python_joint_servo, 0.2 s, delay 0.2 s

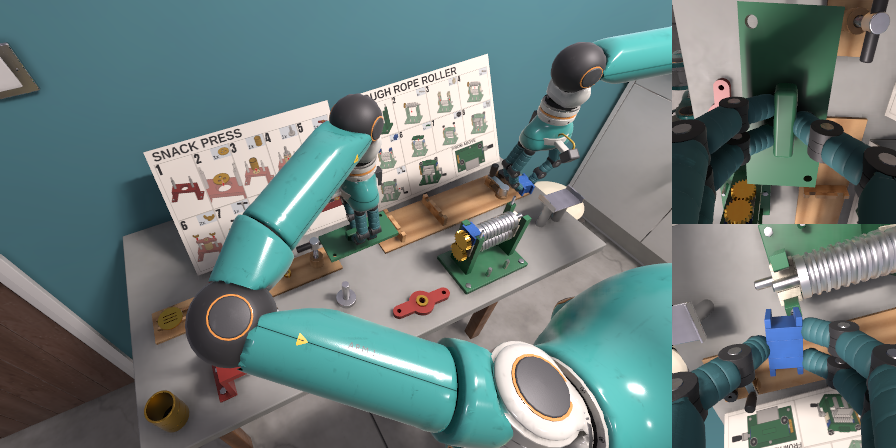R joints 142 68 -87 116 119 -88 1, 413 -115 202, 0 0 -100, 23 97 0, 18, tips 0 -17 145, 12 18 147, -12 18 147. L joints 124 87 -69 114 -67 99 58, 446 249 205, 2 -2 -100, 100 0 2, 8, tips 0 13 145, 12 -12 146, -12 -12 146. Torso joints 371. Base. Camera 54 446 726, 61 -24 -75, -41 -91 -5
right.servo_j([2.486, 1.191, -1.510, 2.032, 2.076, -1.538, 0.009])
right.gripper.move(0.018)
right.move_thumb(0.000, -0.017, 0.145)
right.move_index(0.012, 0.018, 0.147)
right.move_middle(-0.012, 0.018, 0.147)
left.servo_j([2.156, 1.511, -1.209, 1.986, -1.176, 1.731, 1.017])
left.gripper.move(0.008)
left.move_thumb(0.000, 0.013, 0.145)
left.move_index(0.012, -0.012, 0.146)
left.move_middle(-0.012, -0.012, 0.146)
torso.move(0.371)
base.move(0.000, 0.000, 0.000)

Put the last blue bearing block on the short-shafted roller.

right.servo_j([2.427, 1.175, -1.493, 2.136, 2.037, -1.479, -0.118])
right.gripper.move(0.003)
right.move_thumb(0.000, -0.004, 0.140)
right.move_index(0.012, 0.007, 0.144)
right.move_middle(-0.012, 0.007, 0.144)
left.servo_j([2.155, 1.511, -1.209, 1.986, -1.177, 1.730, 1.017])
left.gripper.move(0.000)
left.move_thumb(0.000, -0.012, 0.132)
left.move_index(0.012, 0.008, 0.136)
left.move_middle(-0.012, 0.008, 0.136)
torso.move(0.372)
